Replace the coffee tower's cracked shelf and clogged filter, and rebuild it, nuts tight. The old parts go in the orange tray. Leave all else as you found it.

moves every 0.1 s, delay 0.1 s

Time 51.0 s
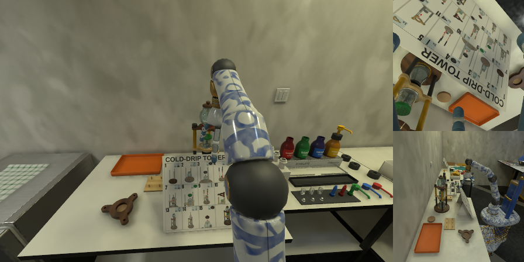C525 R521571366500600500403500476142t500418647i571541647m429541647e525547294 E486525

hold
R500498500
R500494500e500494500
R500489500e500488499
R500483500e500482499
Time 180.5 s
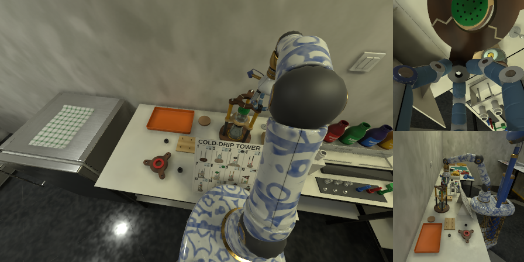C553 R571614367500600500597500526020t500483646i515510645m484510646e542539291 E508553

R501497498501447499500
R501497498501447500500
R501497499500447500500
R501497499500446500500i464477467m535476469
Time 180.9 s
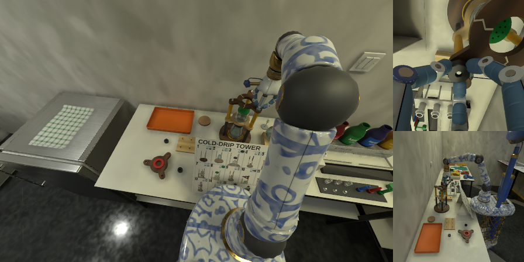C553 R571614367500600500542500591020t500483646i516510646m484511645e545538290 E508553

R501497499500446500500
R502497499500447500500
R502497499501447500500
R502497499501446500500
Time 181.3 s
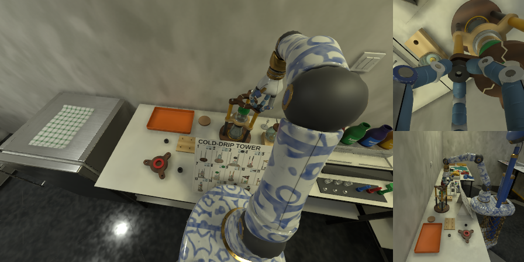C553 R572614367500600500466500594020t500483646i516510646m484511645e548538290 E508553

R501497500500447500500
R501497500500447499500
R501497500501447500500
R501497500501446500500
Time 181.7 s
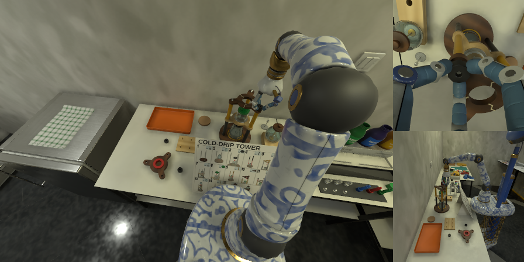C553 R572614367500600500410500544020t500483646i515510646m484511646e550538289 E508553

R501497500500446500500e502500500
R501497500500447499500
R501497500500447500500i465476468m535475469
R500497500500458500500
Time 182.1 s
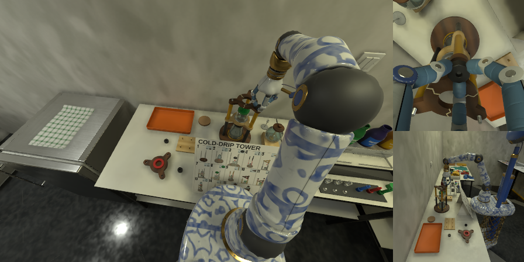C553 R572614367500600500405500468020t500483646i515510646m484511646e551538289 E508553

R500497500501479500500
R500497500501494500500
hold
hold
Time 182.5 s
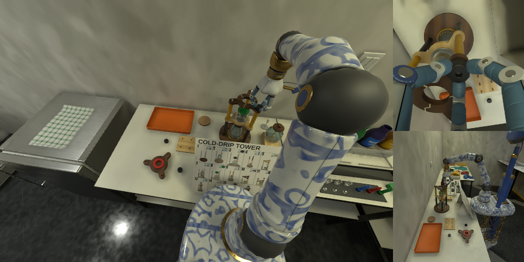C553 R572614367500600500418500442020t500483646i515510646m484510646e552538288 E508553

R500500500
hold
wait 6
Rt500523486i474482480m527481481
R500498500500501500500t500507497i491494496m509494496
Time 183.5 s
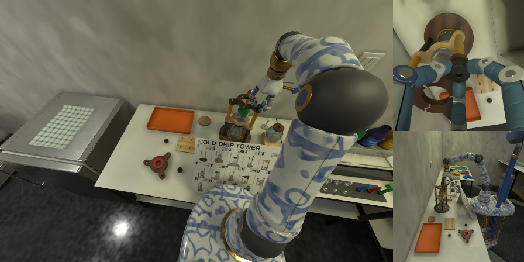C553 R572614367500600500418500442020t500483646i515510646m484510646e552538289 E508553

R500497500500507500500t500499500i501500500m499500500
R500497500500526500500t500499500i501501500m499501500
R500498500500544500500t500499499i501501499m499500499
R499499500500552500500t500499499i501501499m499500499
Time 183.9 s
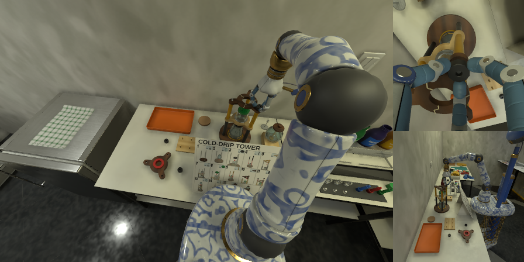C553 R572614367500600500410500456025t500480647i518511646m482512647e552538288 E508553

R500500500499553501500t500495500i504503500m496501500
R500500499499554501500t500494500i505503500
R500500500500555500500i504502501m497501501
R500499500500554500500t500498500
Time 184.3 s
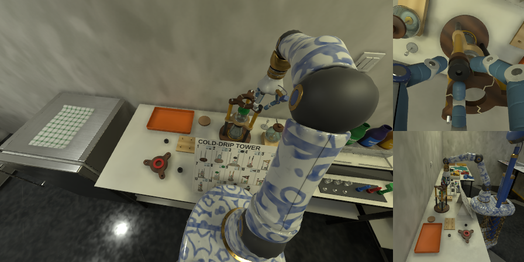C553 R572614367500600500405500532033t500476646i521513646m479513646e550538289 E508553

R500499500500554500500i500500501
R500500500499554500500
R500500500500554500500
R500500500500554500500
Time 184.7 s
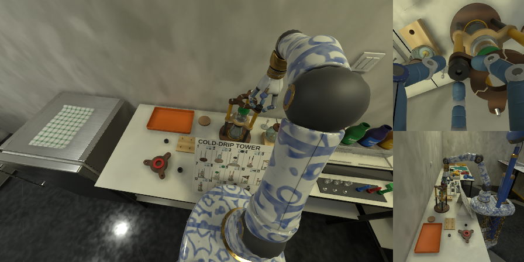C553 R572614367500600500465500594036t500474646i523514647m478513647e548538290 E508553

R500500499500554501500
R500500500500554501500
R500500500500554500500
R500499500499554500500e491501503
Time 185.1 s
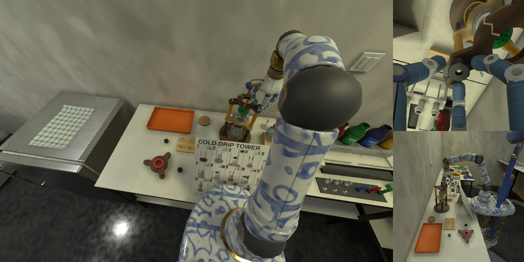C553 R572614367500600500542500591036t500474646i522513647m478513647e546538290 E508553

R500500500500554500500
R500500500500554500500
R500500499500554501500
R500500500499555501500
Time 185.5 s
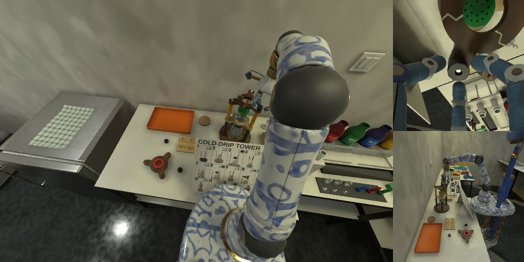C553 R572614367500600500594500534036t500474646i522513647m478513647e543538291 E508553

R500500500499554500500
R500500500500554500500
R500500500500554500500
R501500500499554500500
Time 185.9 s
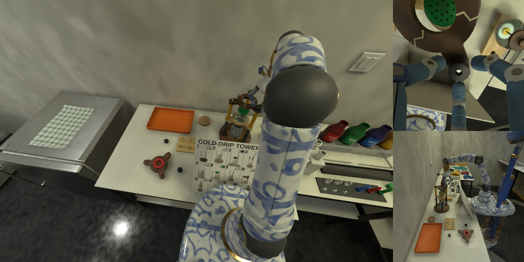C553 R571614367500600500594500466036t500474646i522513647m478513647e540539292 E508553

R500500500499554500500t500502501i497497500m503498500e489504505
R500500500500554500500t500504501i495497500m504497500
R499500500500549500500t500505500i495497500m504497500
R500500500499530500500t500506500i495497500m505497500
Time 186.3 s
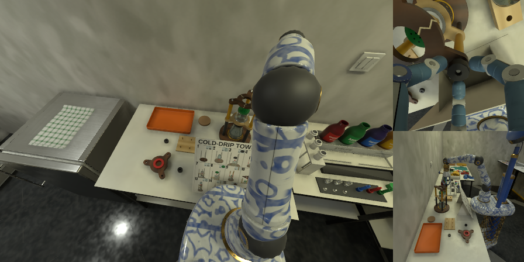C553 R572614367500600501534501406030t500476647i519511647m480512647e536540294 E508553

R500500500499506500500t500506500i495497500m505497500
R500499500500476500500t500501500i499499500m502498500
R501499499501454500500t500507497i490494495m509495496
R501500500501444500500t500513493i482489489m517491490
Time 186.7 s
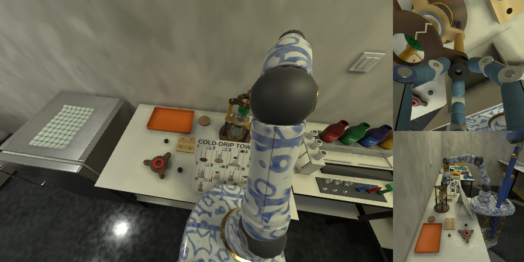C553 R571613367500600500540500408025t500479648i517511648m482509648e535541295 E508553

R500500500501443500500t500518490i478486485m523489485
R500499500501442500500t500517491i479486486m522490486
R500498500501442500500m522491487
R500498500501442500500
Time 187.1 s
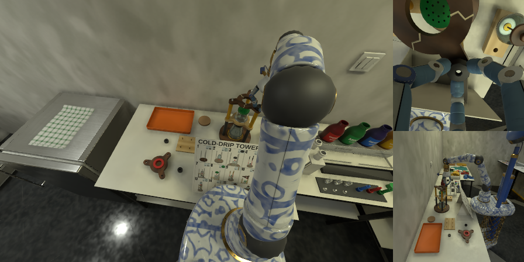C553 R571614367500600500595500469021t500481646i516510646m483508646e539539293 E508553

R500498500501443500500m522492488
R500498500500443499500
R500498500500442499500
R500498500500442500500
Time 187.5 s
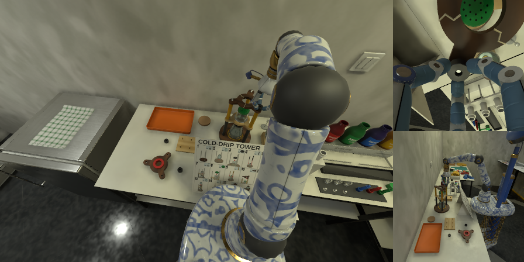C553 R572614367500600500587500550021t500481646i516510647m483508646e543538291 E508553

R500498500500443501500
R500498500500443500500
R500498499501443500500i480485486m523493487
R500498499501443500500
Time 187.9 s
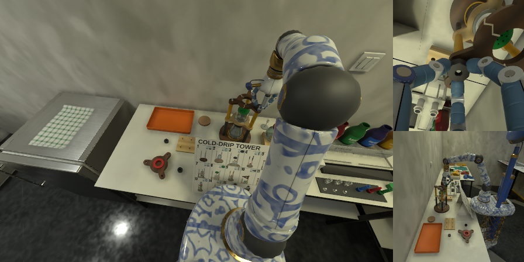C553 R572614367500600500521500598021t500481646i516510647m484508646e546538290 E508553

R500498499500443500500
R499498500500442500500
R499498499500442500500
R499498499500442499500
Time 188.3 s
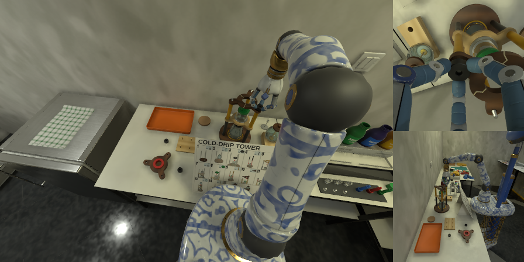C553 R572614367500600500442500581021t500481646i517510647m484509646e548538289 E508553

R499498499500443499500
R500497499500443500500
R500498498500443500500
R500498498500443500500
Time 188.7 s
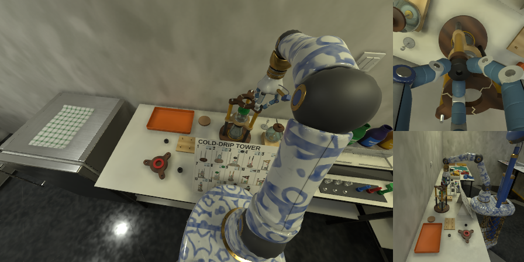C553 R572614367500600500402500522021t500481646i517510647m484509646e551538289 E508553

R500497498500442500500
R500497498500442500500
R501498498501448500500
R501498498501468500500e499499499
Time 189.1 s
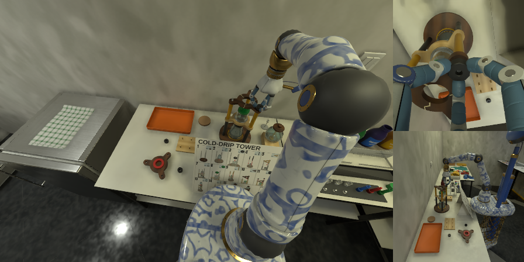C553 R571614367500600500425500434021t500481646i517510647m484509646e553538288 E508553

hold
hold
Rt500515493i479486487m520492489
Rt500507497i490493495m510496495
R501497499500502500500t500499500i500500501m501500500
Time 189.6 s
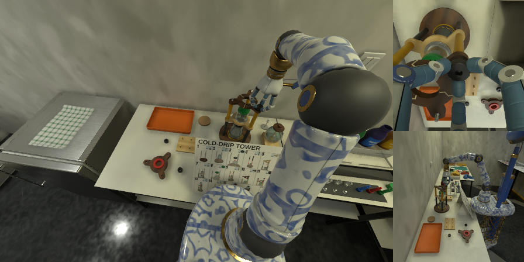C553 R571614367500600500438500421021t500481646i517509647m484509646e553538288 E508553

R501498499500517500500i501500500m499501500
R501498499500538500500t500499500i501501500m499501500
R500499499499553500500t500499499i502501499m499500499
R500500500499557500500t500497499i503502499m498501499
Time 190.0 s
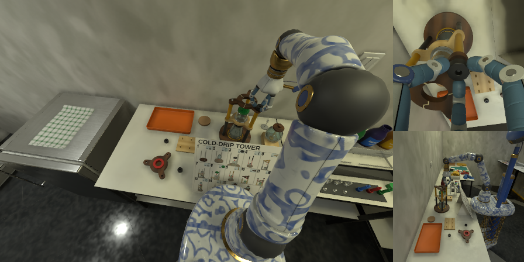C553 R571613367500600501420500439026t500479647i518510647m482511647e552538288 E508553

R500501500500557500500t500495500i504503499m496502499
R501500500500558500500i503502500m495502500
R501499500500557500500
R500500500500557501500m498500500
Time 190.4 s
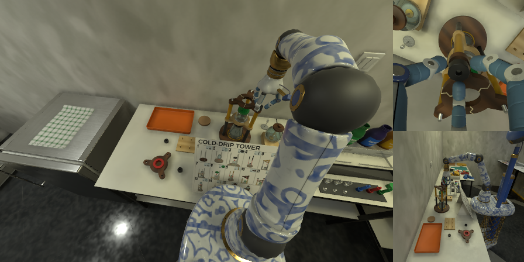C553 R572613367500600500404500529035t500474646i522512646m478513646e550538289 E508553

R499500500500557501500
R500500500500557500500
R500500500499557500500
R500500500499557501500
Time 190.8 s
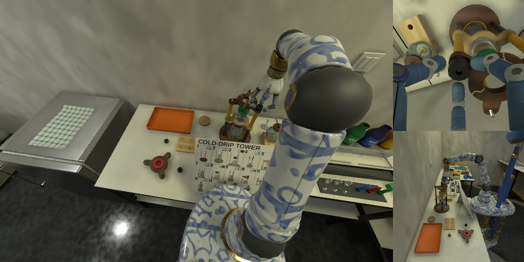C553 R571613367500600500457500590036t500474646i522513647m477513646e548538289 E508553

R500500500500557500500
R500500500500557500500
R499499500500557500500
R500499500500557500500
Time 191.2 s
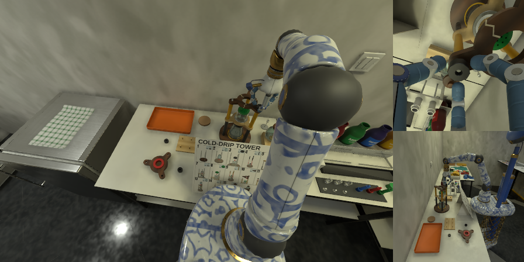C553 R572613367500600500528500596036t500474646i522513647m477513646e546538290 E508553

R500500500500557500500e491501503
R500500499500557501500
R500500500500557501500
R501500500499557500500
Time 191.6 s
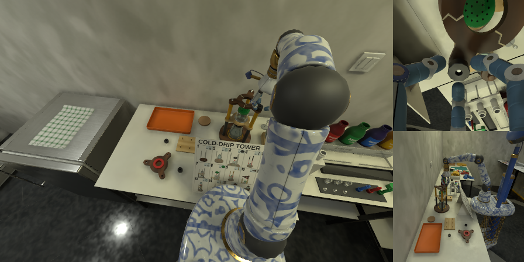C553 R572613367500600500594500535036t500474646i522513647m477513646e543538291 E508553

R500500500499557500500
R500500500500557500500
R500500500500557500500
R500500500499557500500i499500500
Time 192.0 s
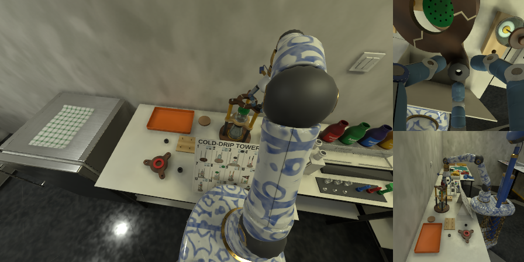C553 R572613367500600500593500463036t500474646i522513647m477513646e540539292 E508553

R500500500499557500500t500504500i496498500m503499500e488503505
R500500500500557500500
R500500500500543500500t500504500i496498500m503498501
Rt500504500i496497500m503498500
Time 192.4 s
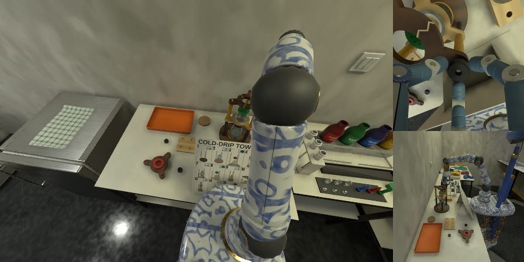C553 R572613367500600500528501404030t500477646i519511647m479512646e536540294 E508553

R501500500500490500500t500504500i496498500m503498500
R500499499500464500500t500504500i495497500m504498500
R500499499500448500500t500501500i498499499m501500500
R500500500501442500500t500507497i491493495m509496496
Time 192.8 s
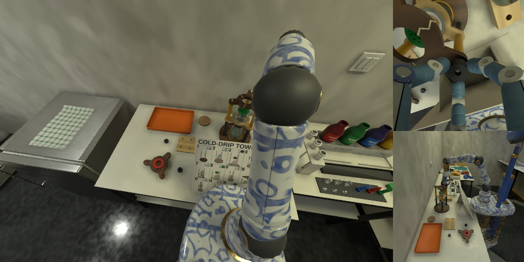C553 R572613367500600500550500413025t500479647i516511648m481510647e536540294 E508553

R499500500501442500500t500514493i484489489m516491491
R499499499501443500500t500518491i479486486m520488488
R499499500501442500500i480486487
R500498499500442499500
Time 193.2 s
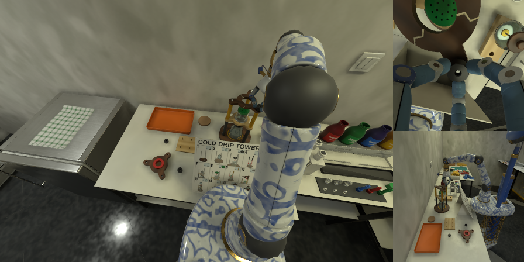C553 R571614367500600500598500480021t500481646i515510646m484510646e540539292 E508553

R500498499500443499500t500516492
R500498499500443500500i481485488
R500498499501443500500
R500498499500442500500
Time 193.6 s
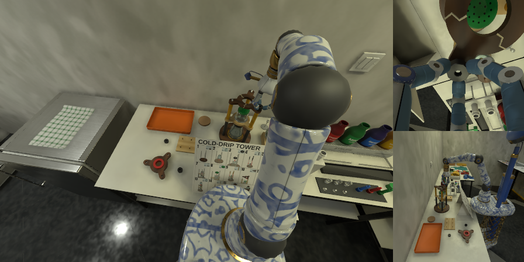C553 R572614367500600500586500550021t500481646i515510646m484510645e543539291 E508553

R500498499500443500500
R500498499500443500500i481484487m517488490
R500498499500442500500
R500498499500443500500
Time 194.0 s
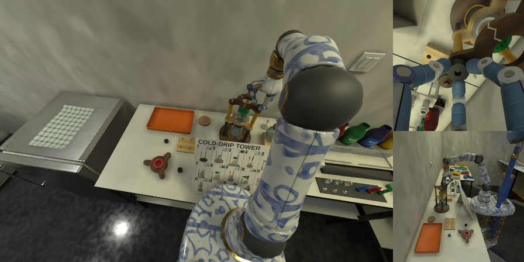C553 R571614367500600500510500600021t500481646i515510646m484510646e546538290 E508553

R501498499500443500500
R501498499501442500500
R501498499501442500500
R501498499500443500500i482483487
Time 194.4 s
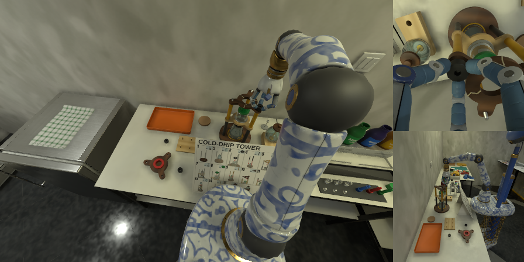C553 R571614367500600500432500574021t500481646i515510646m484510646e549538289 E508553

R501498499500443499500
R501498500501443499500
R501498500501442500500
R501498500500442500500
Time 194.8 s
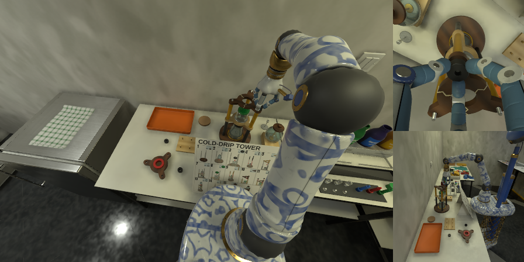C553 R571614367500600500400500500021t500481646i515510646m484510646e551538289 E508553

R501498500500442500500
R501498500500443500500
R501498500500457500500
R501498500501480500500i483483487
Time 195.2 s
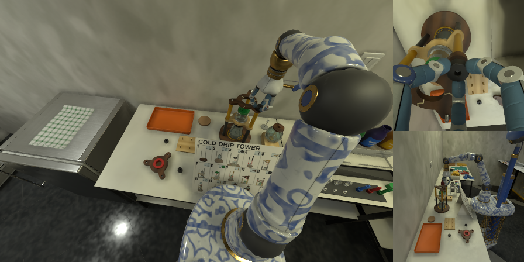C553 R571614367500600500426500433021t500481646i515510646m484510646e554538288 E508553

hold
R500498500500499500500
hold
Ri482485488m516489491
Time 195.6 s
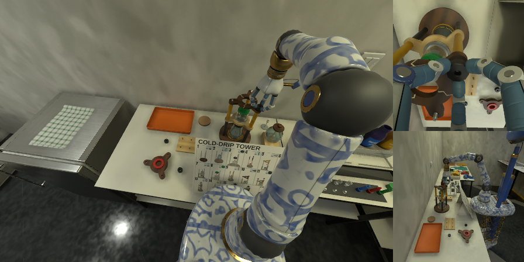C553 R572614367500600500440500420021t500481646i515509646m484510646e554538288 E508553

R501498500500502500500t500508497i492492495m508494496
Rt500499500i499500500m500500501
R500498500500516500500i501500500m499500500e494500501
R500499500500538500500t500498500i501501500m499500500
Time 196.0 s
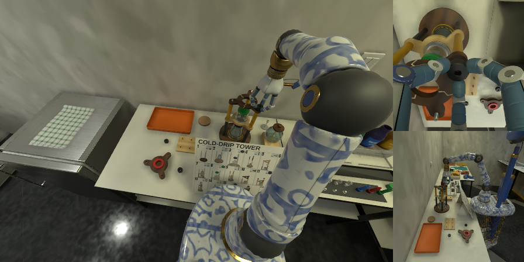C553 R572613367499600500437500422024t500479647i516510647m483511647e554538288 E508553

R499499500500553500500t500498500i502501500m498500499
R500500500500557500500t500497499i502502499m497500499
R500500500500557500500t500496499i505503499m496502499
R500500500499557500500t500497500m497502500
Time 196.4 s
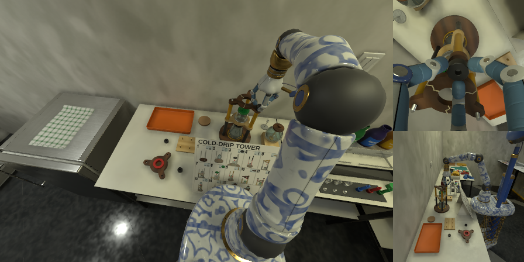C553 R571613367500600501401500486029t500476646i519511647m480511646e551538288 E508553

R500500500499557500500
R500500500500557500500
R500500500500557501500
R500500500500557501500
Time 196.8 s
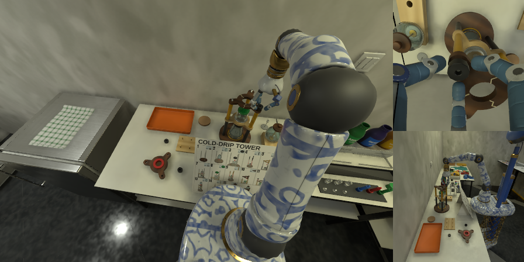C553 R571613367500600500423500564036t500474646i522514646m478513646e549538289 E508553

R500500500500557500500
R500500500500557500500
R500500500500557500500
R500500500499556501500
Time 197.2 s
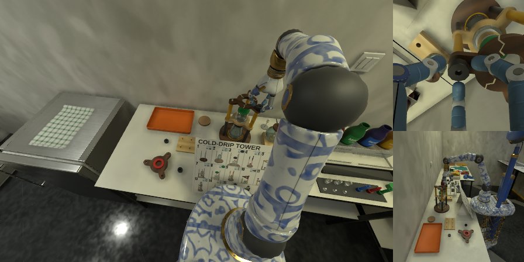C553 R572613367500600500495500600036t500474646i523514646m478513646e547538290 E508553

R500500500499557501500
R500500500500557500500
R500500500500558500500e490501502
R500499499500557500500
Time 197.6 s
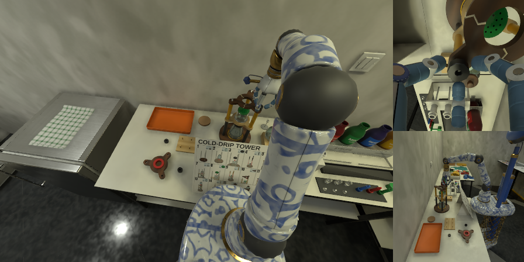C553 R571613367500600500571500571036t500474646i523514646m478513646e545538291 E508553

R500500500500557500500
R500500500499557500500
R500500500499557500500
R501500500500556500500
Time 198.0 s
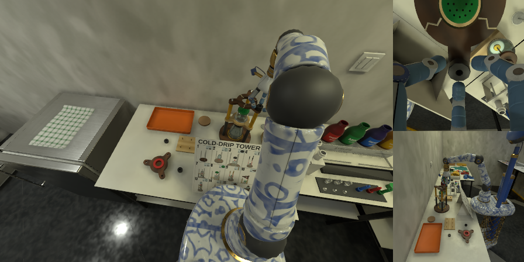C553 R571613367500600500600500495036t500474646i523514646m478513646e541539292 E508553

R500500500500557500500
R500500500500557500500
R500500500500557500500t500505500i497498500m503498500
R500500500499557500500
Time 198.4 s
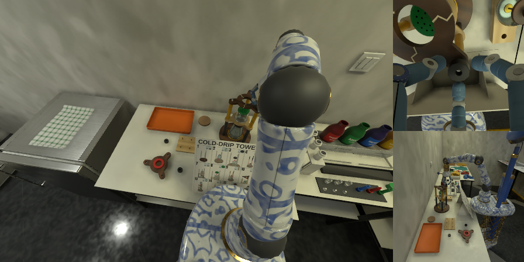C553 R571613367500600500564500423036t500474646i523514646m478513646e538540293 E508553

R500500500499542500500t500505500
R500500500500520500500t500505500i497498500m503498500
R500500499500491500500t500505500i497498500m503498500
R500499499500463500500t500499500i497498500
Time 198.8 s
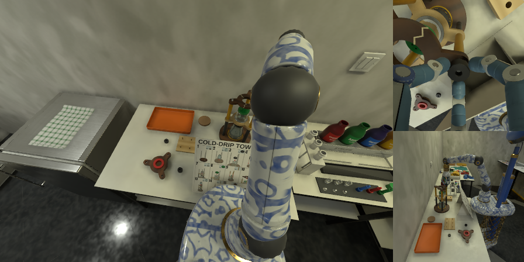C553 R571613367500600500521500402026t500480647i519511646m482511646e536540294 E508553

R500499500500447500500t500500499i499499500m503498500
R500499500501442500500t500506498i496497498m504498498
R500499500501442500500t500514495i488492494m512494494
R501500499501443500500t500519492i481488489m520490489
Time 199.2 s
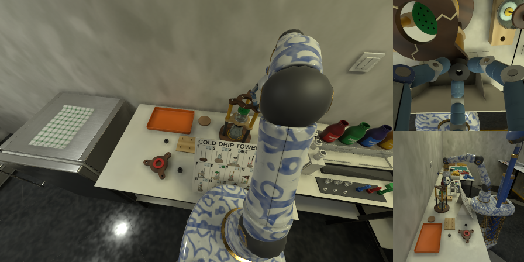C553 R571613367500600500582500443024t500481647i518511646m482509646e539539293 E508553

R501499500500442500500i480487488m521490488
R501499500500443500500t500517492m521491488
R501499500501443500500
R501499500501443500500m521492488
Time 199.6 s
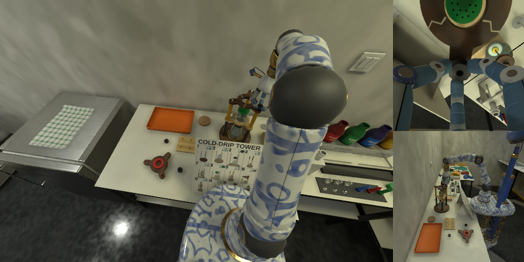C553 R571613367500600500599500512021t500483646i516511646m483508646e542539292 E508553

R501499501501442500500i481486488
R501499501500442500500
R500499501500443499500
R500499501501443499500
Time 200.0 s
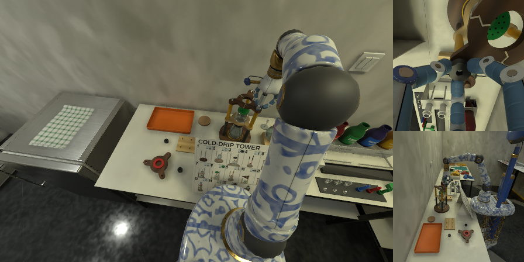C553 R572613367500600500548500587021t500483646i517511646m483508646e545538291 E508553

R500498501501442500500m522493488
R500498501500442500500
R499499501500442500500
R499499500500443500500e502500499
